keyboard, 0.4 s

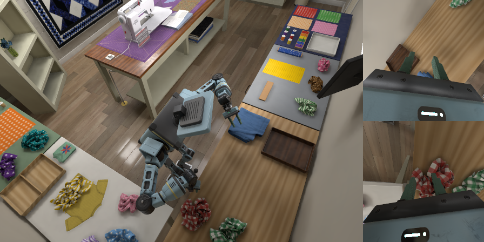R -31 1433 401, 5 99 -12, 98 -7 -16, 40. L 311 1276 825, 44 52 -74, -79 61 -3, 45. Base. Camera 1576, -6 82 56, 100 8 0

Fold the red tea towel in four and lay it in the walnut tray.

R> a3 s4 L> d3 r3 w2 k1
